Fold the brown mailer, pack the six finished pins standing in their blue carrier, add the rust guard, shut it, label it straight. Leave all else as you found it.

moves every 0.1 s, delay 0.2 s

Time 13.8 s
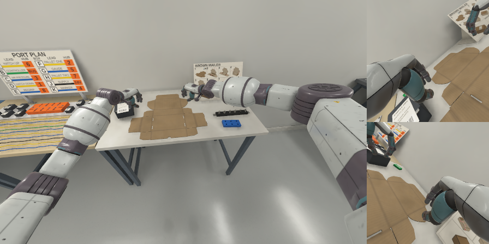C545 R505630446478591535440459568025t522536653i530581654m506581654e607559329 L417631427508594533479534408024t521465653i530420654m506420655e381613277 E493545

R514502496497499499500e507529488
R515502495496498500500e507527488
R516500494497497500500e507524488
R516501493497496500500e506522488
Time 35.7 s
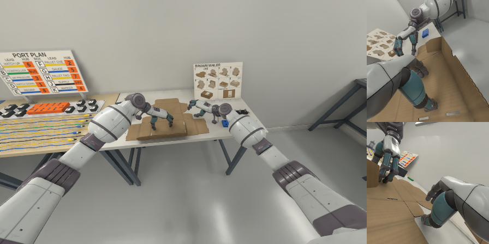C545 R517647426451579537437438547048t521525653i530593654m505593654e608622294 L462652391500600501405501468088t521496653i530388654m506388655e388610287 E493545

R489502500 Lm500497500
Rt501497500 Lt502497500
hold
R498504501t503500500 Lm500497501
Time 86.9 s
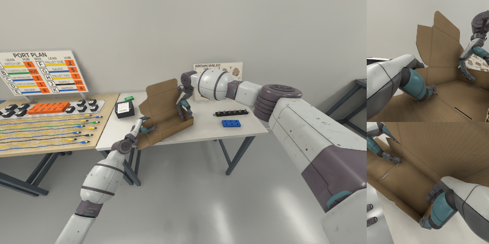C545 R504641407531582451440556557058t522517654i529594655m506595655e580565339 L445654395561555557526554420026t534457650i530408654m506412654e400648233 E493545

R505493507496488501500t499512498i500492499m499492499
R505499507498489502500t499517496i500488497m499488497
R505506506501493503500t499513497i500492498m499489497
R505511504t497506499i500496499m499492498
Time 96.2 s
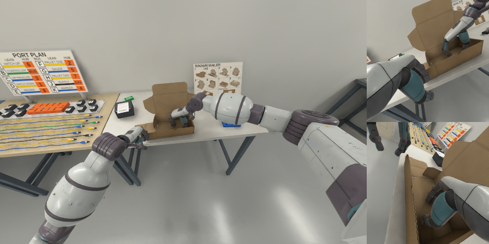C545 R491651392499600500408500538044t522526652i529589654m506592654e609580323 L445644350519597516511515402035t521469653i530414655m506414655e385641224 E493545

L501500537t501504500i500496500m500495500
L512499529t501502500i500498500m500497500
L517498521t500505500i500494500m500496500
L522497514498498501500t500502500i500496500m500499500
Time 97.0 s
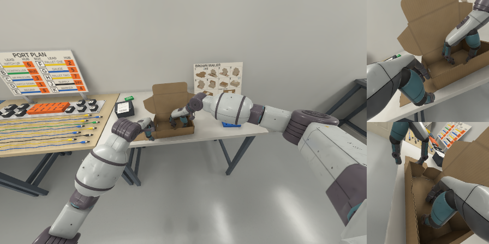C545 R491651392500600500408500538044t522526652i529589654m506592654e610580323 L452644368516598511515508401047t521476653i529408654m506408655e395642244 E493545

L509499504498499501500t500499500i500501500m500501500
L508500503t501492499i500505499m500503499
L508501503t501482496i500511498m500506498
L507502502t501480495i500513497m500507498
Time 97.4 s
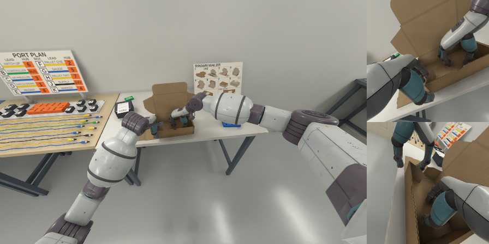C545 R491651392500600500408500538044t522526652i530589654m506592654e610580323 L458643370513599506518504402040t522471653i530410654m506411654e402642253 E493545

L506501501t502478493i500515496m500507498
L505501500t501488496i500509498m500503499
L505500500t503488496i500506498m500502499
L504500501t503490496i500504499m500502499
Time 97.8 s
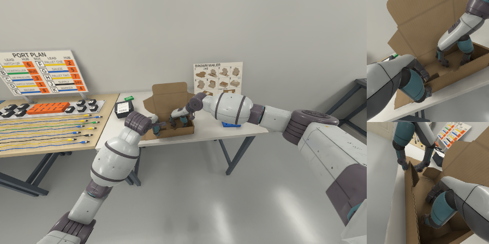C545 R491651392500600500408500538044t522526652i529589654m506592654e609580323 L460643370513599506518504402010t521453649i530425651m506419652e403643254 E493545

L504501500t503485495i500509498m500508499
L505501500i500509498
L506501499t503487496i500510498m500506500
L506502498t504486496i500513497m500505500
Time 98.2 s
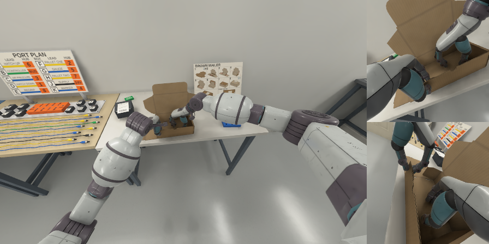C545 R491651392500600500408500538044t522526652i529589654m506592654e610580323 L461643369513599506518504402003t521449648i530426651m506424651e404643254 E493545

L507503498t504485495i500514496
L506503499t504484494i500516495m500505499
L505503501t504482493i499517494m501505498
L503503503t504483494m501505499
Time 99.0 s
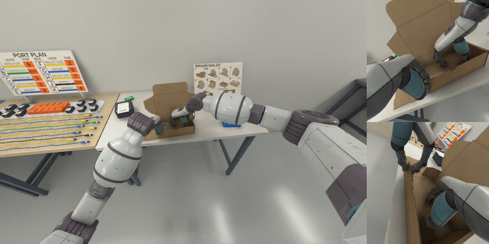C545 R491651392500600500408500538046t520524653i529588654m506592654e610580323 L463643369513599507518504402000t521450650i530428653m506430652e405643255 E493545

L506483507502504499500t500499499m500499500e496494510
L503472510503507498500
L498469515502509497500i499500500
L491475522499512497500t501500499i500496500m500496500
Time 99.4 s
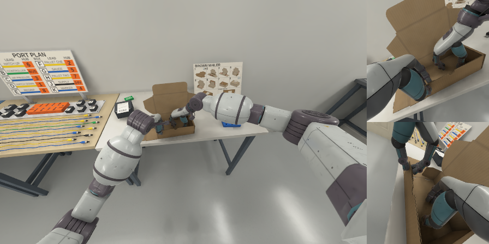C545 R491651392500600500408500538046t521525653i529589654m506592654e609580323 L464637371515599508513506401005t520453650i530426653m506429651e404641257 E493545

L483484531495514497500t501511502i500491501m500491502
L476490531497515497500t500511503i500493501m500493502
L472494522503515498500t500513503i500492501m500492502
L469497509509514500500t500511502i500493501m500492501
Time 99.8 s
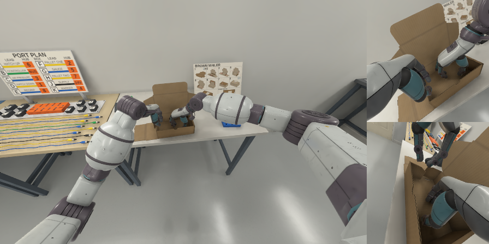C545 R491651392500600500408500538046t521525653i529589654m506592654e609580323 L460629379518598502498503400015t521457651i530420654m506423653e400635265 E493545

L468499501512513501500
L468500498514512501500t500505500i500498500
L468500498514512501500i500501500
L468501498514512501500i500501500
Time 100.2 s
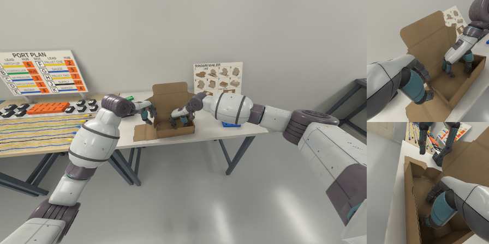C545 R491651392500600500408500538046t521524653i529589654m506592654e609580323 L447627383519597513476517405036t521469653i530412655m506414654e387631260 E493545

L467501498514512501500
L468504497514513501500
L468508497514513501500
L466514497513512498500
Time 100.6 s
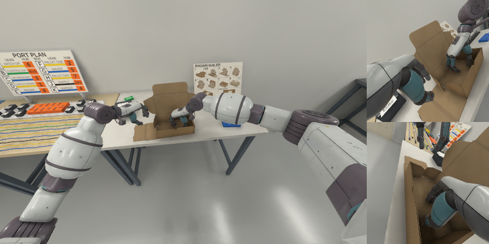C545 R491651392500600500408500538046t521524653i529589654m506592654e609580323 L435627382519594527461532414036t521470653i530413655m506414654e379629251 E493545

L462521498512511494500
L460528498512511491500e495505473
L459533497512511490500e508514479
L469528498509508492500e513515488
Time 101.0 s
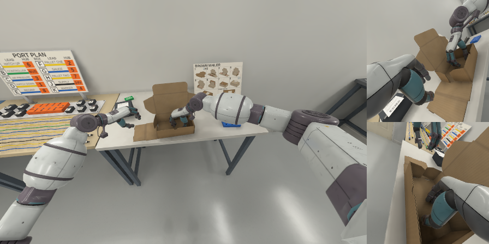C545 R491651392500600500408500538046t521524653i529589654m506592654e609580323 L422632381528587540449549429037t521471653i530413655m506414654e370626238 E493545

L485515500505504496500
hold
L501502501
hold
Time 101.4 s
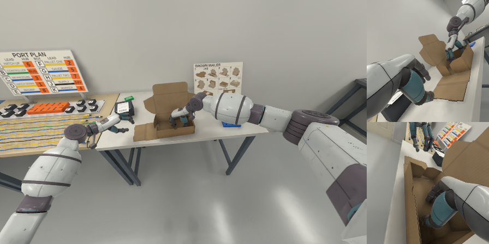C545 R491651392500600500408500538046t521524653i529589654m506592654e609580323 L412640380540579546447561441037t521471653i530413655m506414654e373631232 E493545

hold
L500502501
L500503501
hold
hold
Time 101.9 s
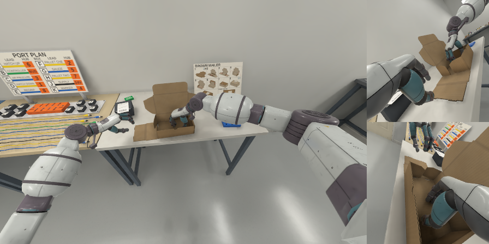C545 R491651392500600500408500538046t521524653i529589654m506592654e609580323 L412640380540580546447561441037t521471653i530413655m506414654e373631232 E493545

hold
L504515500499500500500
L508528498
L508529498
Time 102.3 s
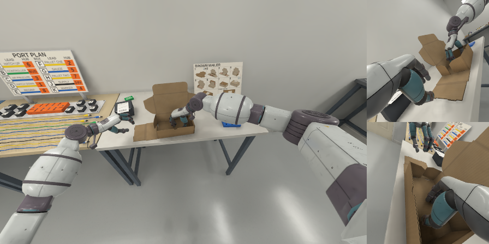C545 R491651392500600500408500538046t521524653i529589654m506592654e609580323 L412640380540580546447560441037t521471653i530413655m506414654e374631232 E493545

L503516501
L500508502
Lt500501501
hold
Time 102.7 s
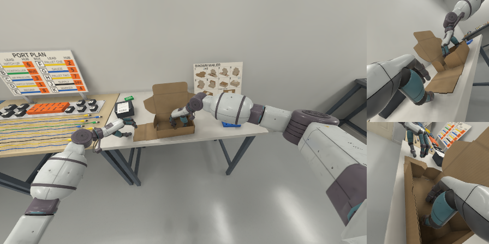C545 R491651392500600500408500538046t521524653i529589654m506592654e609580323 L415649379540580545447560440035t521469652i530413655m506414654e377634231 E493545

L501503501t500504501
Lt500505501
L505502502
L508500503t500506501
L511500504
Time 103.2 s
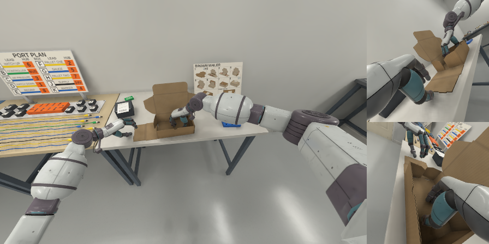C545 R491651392500600500408500538046t521524653i529589654m506592654e609580323 L415649379539580545447560440034t521468653i530413655m506414654e377634231 E493545

L511501503t501505501
L508502502
hold
hold
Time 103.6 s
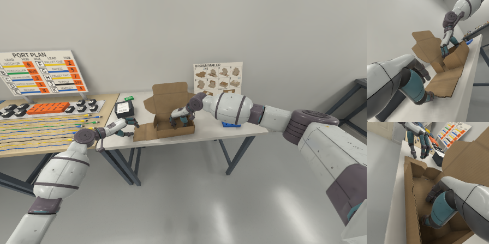C545 R491651392500600500408500538046t521524653i529589654m506592654e609580323 L419649380539580545447560440038t520472653i530413655m506414654e378635232 E493545

L503503502t502502500
L505503502
Lt503501500
hold
Lt505499500
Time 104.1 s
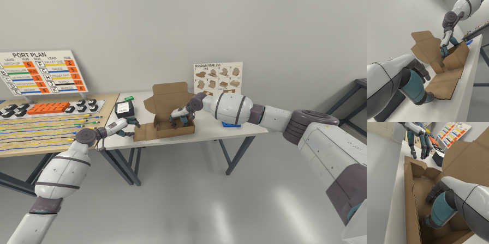C545 R491651392500600500408500538046t521524653i529589654m506592654e609580323 L420648380539580545447560440040t519474653i530413655m506414654e378635232 E493545

Lt505498500
Lt506498501
L502503502t506497501
hold
L503501502500500502500t507497500
L505498502499500505500
L508494503498500509500t507496499
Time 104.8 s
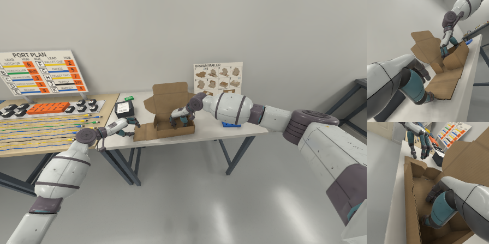C545 R491651392500600500408500538046t521524653i529589654m506592654e610580323 L419648380539581545446559440039t520473654i530413655m506414654e378634232 E493545

L510490502497500513500
L513488502497500517500t507493499
L515488502497500518500
L517489503496500519500t507492499
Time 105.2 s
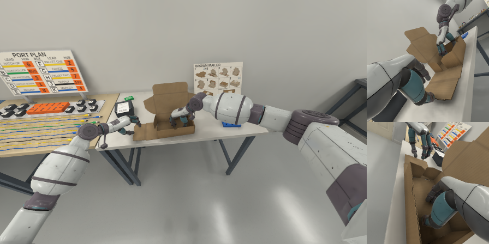C545 R491651392500600500408500538046t521524653i529589654m506592654e610580323 L422645381522588542436546438040t521474654i530413655m506414654e371628236 E493545

L518490503496500519500t507491499
L519491504496499519500
L520492504496499518500t507490499
L521492504497500516500t507489499
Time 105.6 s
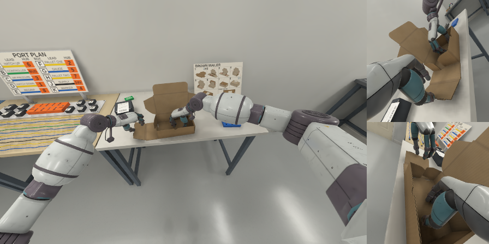C545 R491651392500600500408500538047t520523653i529588654m506592654e610580323 L426641381497593538426523437040t521474654i530413655m506414654e369623245 E493545

L523491504497500514500
L525491505498500508500t506489498
L525491506499500503500
L517495504
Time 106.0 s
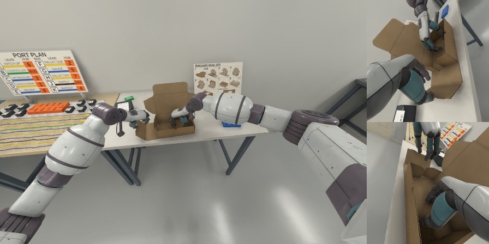C545 R491651392500600500408500538046t520523653i529588654m506592654e610580323 L432637383479592534424507436038t521472654i530413655m506414654e372621254 E493545

Lt505493499
Lt503496500
Lt502499500
Lt501501500
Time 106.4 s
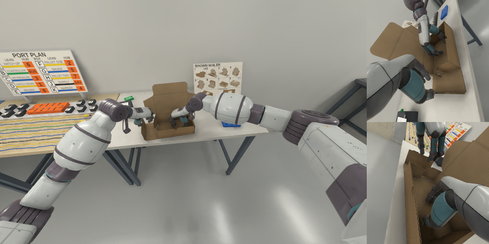C545 R491651392500600500408500538046t520524653i529589654m506592654e609580323 L437634383478592534423505436031t525465652i530413655m506414654e375621259 E493545

Lt500502500
L501502501t500502500
Lt500502501
Lt500502501
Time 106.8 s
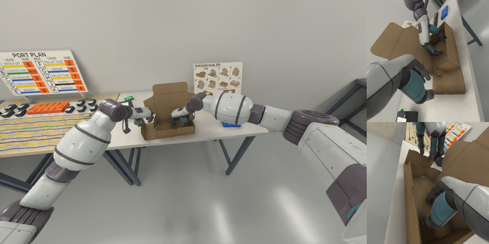C545 R491651392500600500408500538046t520524653i529589654m506592654e609580323 L437634383478592534423506436033t524467653i530413655m506414654e375621259 E493545

Lt500502500
Lt500501500
hold
hold
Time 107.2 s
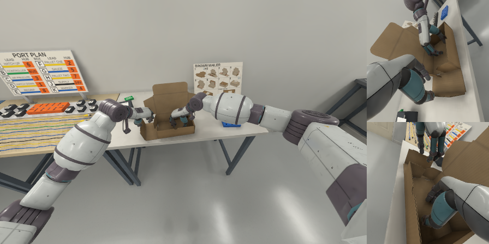C545 R491651392500600500408500538046t520524653i529589654m506592654e609580323 L438634383478592534423506436037t522471653i530413655m506414654e375621259 E493545

hold
L494498500502494495500t501500500i500499500m500498500
L488496498504488490500t501504500i500495500m500495500
L485495495505486487500t501508500i500493500m500493500
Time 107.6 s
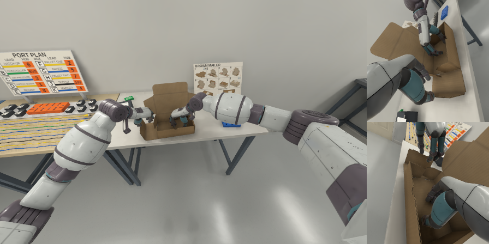C545 R491651392500600500408500538046t520524653i529589654m506592654e609580323 L437634383479592534425508434038t521472653i530413655m506413654e375622258 E493545

L485494495505486487500t501508500i500494500m500494500
L486494496505485487500
L486495496505485487500t500501500
L486496496506486487500t500499500
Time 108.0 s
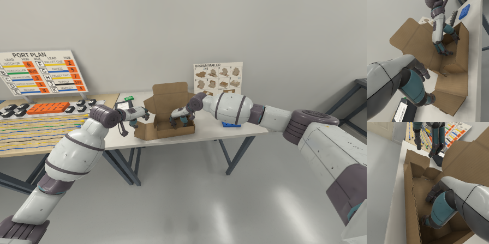C545 R491651392500600500408500538046t520524653i529589654m506592654e610580323 L432631381489592538443525422054t522480653i530406655m506406654e375628247 E493545

L485497495505486487500t499500500i500498500m500499500e516521474
L485500495503487486500t499502500i500496500m500496500
L484503495500488485500
L484507495497489485500t500502500
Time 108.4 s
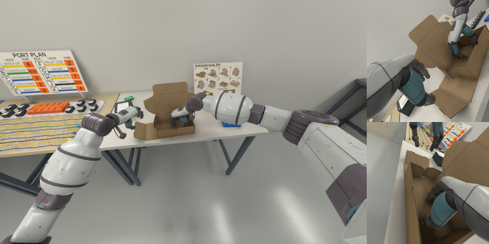C545 R491651392500600500408500538046t520524653i529589654m506592654e609580323 L426629379500591542466540415056t521480653i530404655m506404654e381635237 E493545

L483510494496490484500
L483511494496490484500
L483512493495491484500
L484512494495491484500
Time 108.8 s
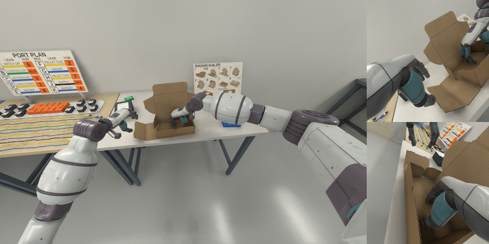C545 R491651392500600500408500538046t520524653i529589654m506592654e609580323 L420632376515591540488541410060t521482653i530402655m506402654e385640230 E493545

L485514495496490483500t500501500i500499500m500499500
L487516497496489484500t500504500i500496500m500496500
L489517498496488485500
L492519499496488485500
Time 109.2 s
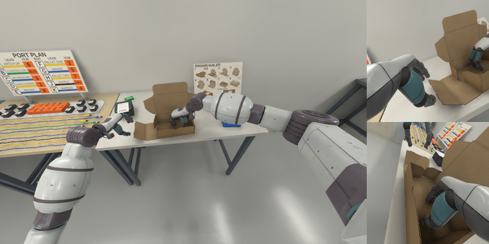C545 R491651392500600500408500538046t520524653i529589654m506592654e609580323 L415637373531587538510536407062t521483653i530401655m506400654e390644224 E493545

L493521500496487486500
L494521501496487486500t500501500
L498520502497487486500
L510517503498488487500
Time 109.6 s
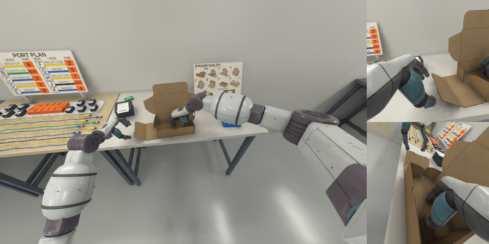C545 R491651392500600500408500538046t520524653i529589654m506592654e609580323 L412643372541582539531528409067t521486653i530398655m506398654e398649221 E493545

L523514504499489489500
L534509506500491492500
L538505507500494495500e528508501
L539501508e510503502
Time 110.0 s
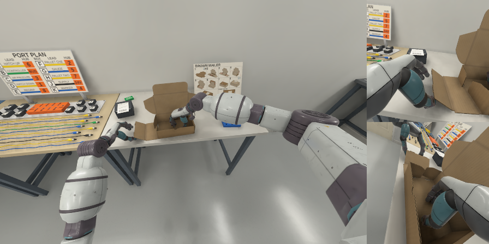C545 R491651392500600500408500538046t520524653i529589654m506592654e609580323 L420650373549574546551518416068t521486653i530398655m506398654e419656220 E493545

L536498508501500501500e505501504
L532488507503503506500t502500500e504500506
L530479506506506511500t508503500e498499508
L528476506507509514500t511504501
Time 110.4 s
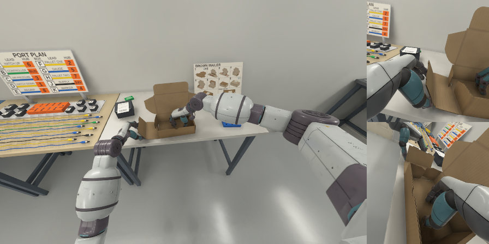C545 R492651392500600500408500538049t518520653i529588654m506592654e610580323 L433648376548574547551521416065t513484652i530398655m506398654e421657222 E493545

L526481506506511515500t512503501
L525485507505512514500t512504501
L522489505505513512500t508502500
L520491504505515511500
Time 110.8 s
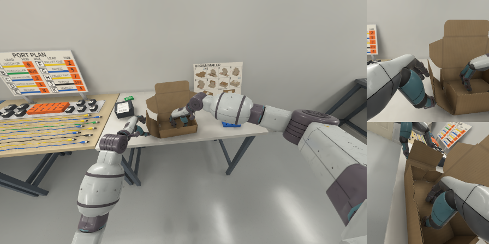C545 R491651392500600500408500538049t518521653i529589654m506592654e609580323 L443639378538580547532536412069t523487653i530398655m506398654e414654227 E493545

L517494503505516510500t502501500
L512497503503518508500t497500500
L508500502502519506500t495499500
L505500502501519505500t495498500
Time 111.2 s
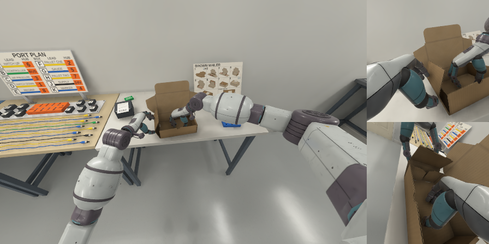C545 R491651392500600500408500538049t518521653i529589654m506592654e609580323 L450636379536582544506545411070t527488653i530397655m506398654e400648232 E493545

L505501501501519505500t497499500
L506501501500518507500
L506501500500517510500
L507501500501515512500i501501500
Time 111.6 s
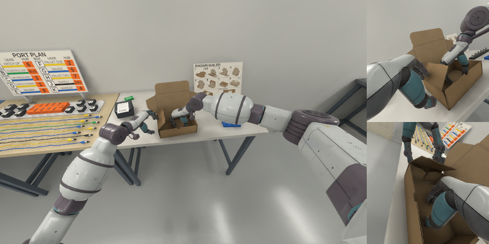C545 R492651392500600500408500538049t518521653i529589654m506592654e610580323 L453636378538585535478546414069t522487653i530397655m506398654e383637238 E493545

L508502499501514513500
L509503499501514514500
L508502499501514513500
L505502500500509509500
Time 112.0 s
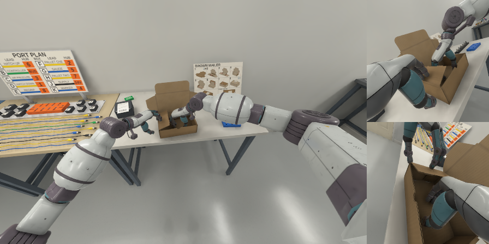C545 R491651392500600500408500538049t518521653i529589654m506592654e609580323 L456636378528591530453541421069t522487653i530397655m506398654e375628246 E493545

Li500502500
hold
hold
R501503500 L502501502499499500500
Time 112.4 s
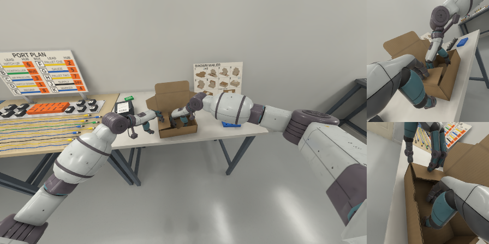C545 R491651392500600500408500538049t518521653i529589654m506592654e609580323 L457636377523593529444537426069t522487653i530397655m506397654e373625250 E493545

R505496501500499500500 L504501503498497500500
R514495503500495501500 L506500504498496500500
R523497504500492501500t501500500i500502500 L506500504499496500500
R519505502500494500500m500501501e508498495 L506501503499496500500m500500501
R508508500500497500500e502499499 L505501502499497500500
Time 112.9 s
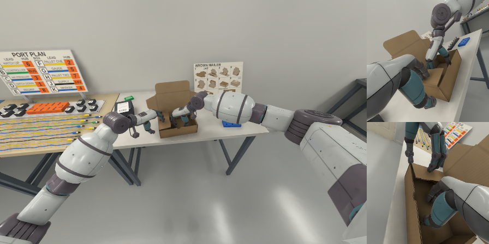C545 R495649392500600500406500534048t521523653i529592655m506592654e613579320 L459636377522593528447536423068t522487653i530399655m506398654e376627250 E493545

L502501501499498500500
Li500499500
hold
hold
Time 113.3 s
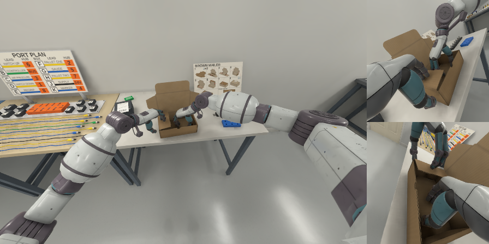C545 R499651393499600500405499530050t521523653i529593655m506593655e613579320 L460635378522593529450536421068t522487653i530399655m506398655e378628251 E493545

R500500500 L500500500500500500500m499500500
Ri501501500
hold
hold
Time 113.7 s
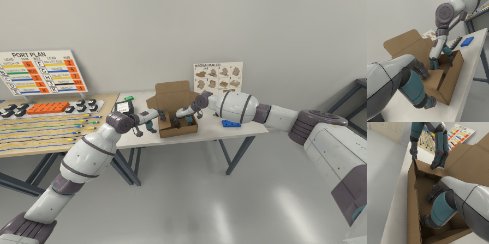C545 R499651393500600500405499530050t521523653i529593654m506593655e613579320 L460635378522593529450536421068t522487653i530398655m506398655e378628251 E493545

hold
R500507500 L505505503494503504500
R500511500 L509508505487506507500
R500511500i499500500 L509509507483504508500m501500500
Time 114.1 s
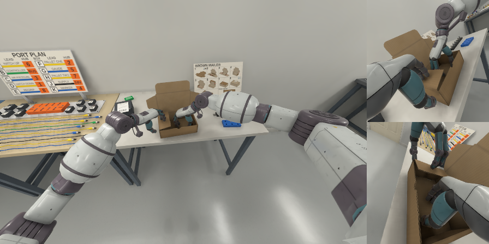C545 R499651393499600500405499530050t521523653i530593655m506593655e613579320 L460635378522593528450536421068t522487653i530398655m505398655e378627253 E493545

L506511506482501507500
Rt500501501 L503510506482498507500
L500508507483497507500
L500507507483497507500
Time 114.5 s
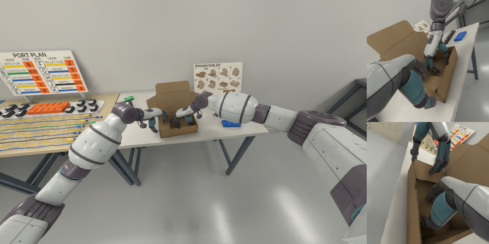C545 R498651393500600500405499530050t521522653i530593654m506593655e613579321 L463638379514599509444515419069t522487653i530398655m506397654e380623265 E493545

R501511500500500500500 L499508506483496507500
Ri500499500 L499507506484494507500
L498507506485492507500
Rt501501500m501501500 L497506506486490506500m499502500
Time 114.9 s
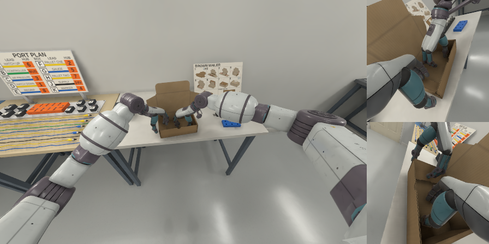C545 R498651393500600500405500530050t521523653i530593654m506593655e612579321 L462641380504598483449488415069t522487653i530398655m506397654e387617279 E493545

Ri500499501 L495507505488488505500
L492508504490486504500
L491506504490486503500
Rm499500500 L493500504489493502500m498503500
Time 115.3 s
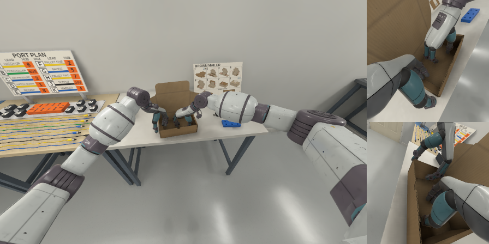C545 R498651393500600500405500530050t521523653i530593655m506594655e612579321 L461643381502594466462469413069t522487653i530398655m507396654e392614286 E493545

L497494504487501502500
L499491504487504502500m497504500
Rt500499500i499498499 L500491504489501502500m497506500
L500494504493494502500m497508499
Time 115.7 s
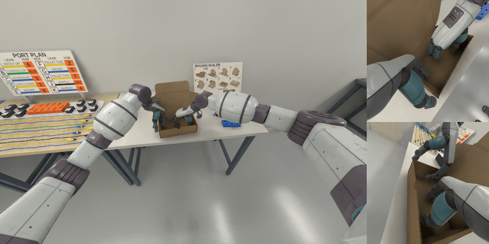C545 R498651393499600500405499530050t521523653i530593655m506594655e613579321 L461641381502587452468455417070t522487653i530398655m507394655e396610293 E493545

L500497504496488504500m498509499
L499500504497485505500m499509499
Rm500499500 L499501504498485505500m499510499
L498501503499490504500
